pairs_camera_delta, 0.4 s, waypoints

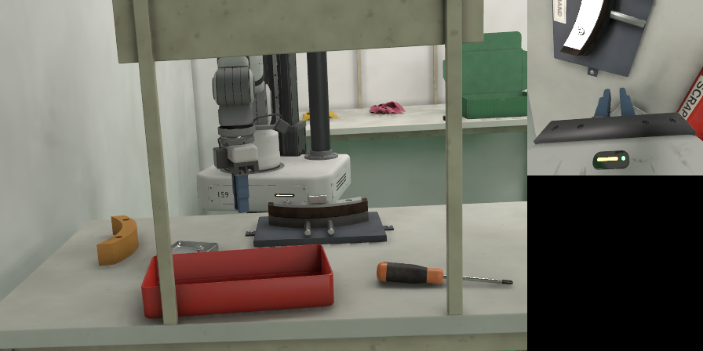R -42 55 1342, 5 97 23, 28 21 -94, 16. Camera 1255, -6 -98 -21

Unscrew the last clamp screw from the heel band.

position x=+54 y=-28 z=+37 rotation rx=+2.0 ry=+41.8 rz=+9.8
